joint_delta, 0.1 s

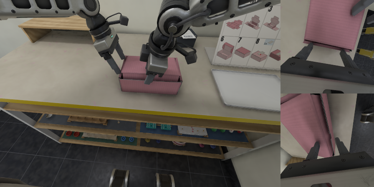R joints 125 16 -121 107 -76 49 -9, 434 6 106, 27 21 -94, -96 -1 -28, 53. L joints 109 36 -113 84 122 -66 -51, 510 125 90, 1 -35 -93, -100 -1 0, 90. Torso joints 355. Base. Head 5 50. Camera 116 7 374, 64 6 -76, 9 -100 0

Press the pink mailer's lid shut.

R494499500494504502494499 L496497496499495504501501 B500500500 E501499
